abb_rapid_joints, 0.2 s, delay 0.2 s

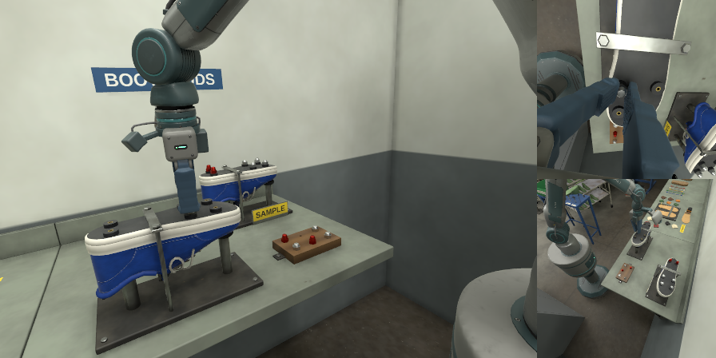R joints -26 25 99 -8 51 143, 553 224 193, 13 -5 -99, 91 -38 14, 13. Torso joints 135. Camera 88 420 353, 74 -63 -25, -66 -75 -7
MoveAbsJ [-25.8,24.7,98.5,-7.7,51.1,143.1], vmax, fine, tool0;
g_MoveTo 12.6;
Set_torso [134.5];

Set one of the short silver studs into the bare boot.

MoveAbsJ [-26.4,26.0,96.6,-9.4,54.7,166.8], vmax, fine, tool0;
g_MoveTo 10.2;
